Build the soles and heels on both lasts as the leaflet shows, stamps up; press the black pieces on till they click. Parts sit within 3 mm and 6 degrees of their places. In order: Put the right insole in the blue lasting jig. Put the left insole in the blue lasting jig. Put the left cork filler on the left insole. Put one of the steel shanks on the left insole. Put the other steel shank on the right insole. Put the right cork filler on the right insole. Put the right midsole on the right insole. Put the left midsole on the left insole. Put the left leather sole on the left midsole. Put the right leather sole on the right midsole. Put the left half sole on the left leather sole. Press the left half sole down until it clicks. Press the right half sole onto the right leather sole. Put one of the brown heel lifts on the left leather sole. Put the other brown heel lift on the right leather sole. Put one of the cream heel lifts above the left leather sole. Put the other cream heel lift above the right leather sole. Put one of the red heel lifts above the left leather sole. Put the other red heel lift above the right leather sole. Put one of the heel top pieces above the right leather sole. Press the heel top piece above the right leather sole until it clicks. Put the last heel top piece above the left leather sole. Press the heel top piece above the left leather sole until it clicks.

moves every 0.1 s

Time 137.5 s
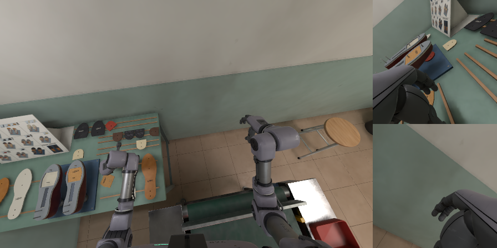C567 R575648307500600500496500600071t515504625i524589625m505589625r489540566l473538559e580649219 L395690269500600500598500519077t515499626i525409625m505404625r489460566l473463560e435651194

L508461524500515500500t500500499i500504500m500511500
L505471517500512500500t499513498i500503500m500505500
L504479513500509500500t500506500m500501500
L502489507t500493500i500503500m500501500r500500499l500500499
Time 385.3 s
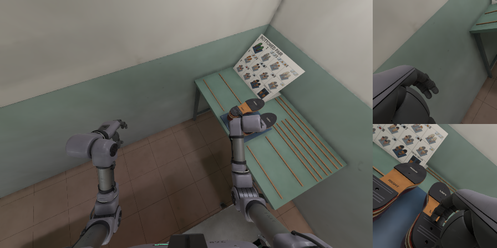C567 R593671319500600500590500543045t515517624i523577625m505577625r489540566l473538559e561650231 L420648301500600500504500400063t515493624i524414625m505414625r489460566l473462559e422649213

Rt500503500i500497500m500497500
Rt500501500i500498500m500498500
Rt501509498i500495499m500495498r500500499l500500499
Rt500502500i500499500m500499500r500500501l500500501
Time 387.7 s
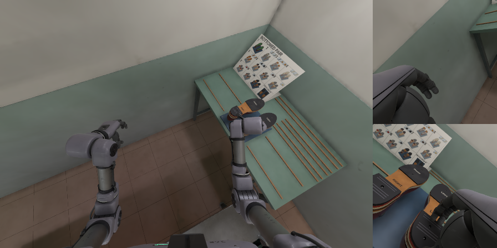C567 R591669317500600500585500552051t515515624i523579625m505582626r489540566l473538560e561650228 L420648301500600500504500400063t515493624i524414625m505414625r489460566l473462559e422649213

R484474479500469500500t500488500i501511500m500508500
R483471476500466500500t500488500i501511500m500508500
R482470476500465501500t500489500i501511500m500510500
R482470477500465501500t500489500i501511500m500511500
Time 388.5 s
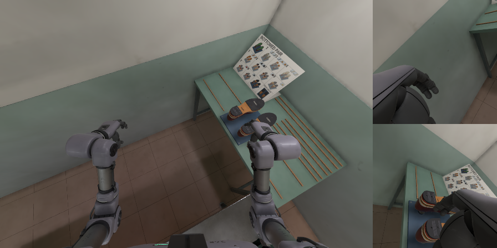C567 R577646299501600500509499600096t515489623i526605625m505606625r489540566l473538560e580650212 L420648301500600500504500400063t515493624i524414625m505414625r489460566l473462559e422649213

R493488491499486501500
R496494496499493501500
hold
R499501500500500501500
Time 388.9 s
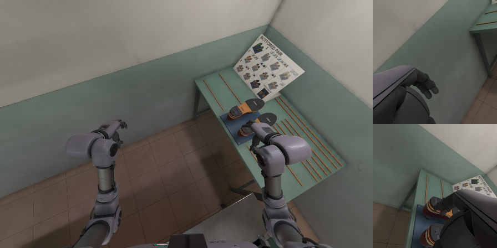C567 R575643296500600500496500600096t515488623i526605624m505606625r489540566l473538560e588647211 L420648301500600500504500400063t515493624i524414625m505414625r489460566l473462559e422649213

hold
hold
hold
hold
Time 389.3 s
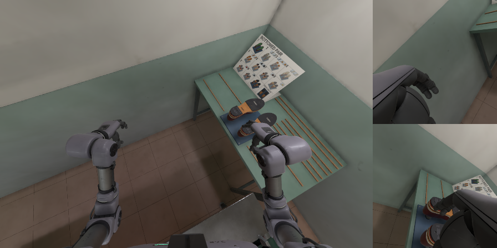C567 R575643296500600500496500600096t515488623i526605624m505606625r489540566l473538560e589646210 L420648301500600500504500400063t515493624i524414625m505414625r489460566l473462559e422649213

hold
hold
hold
hold
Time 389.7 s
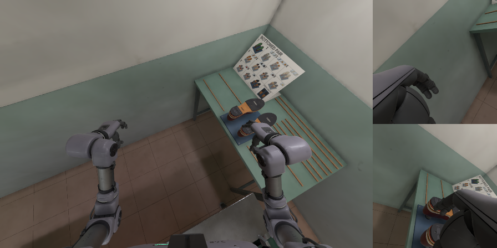C567 R575643296500600500496500600096t515488623i526605624m505606625r489540566l473538560e589646210 L420648301500600500504500400063t515493624i524414625m505414625r489460566l473462559e422649213

hold
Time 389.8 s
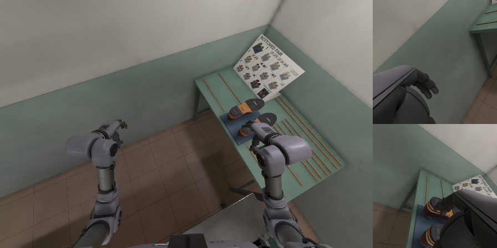C567 R575643296500600500496500600096t515488623i526605624m505606625r489540566l473538560e589646210 L420648301500600500504500400063t515493624i524414625m505414625r489460566l473462559e422649213

hold
hold
hold
hold
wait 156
done
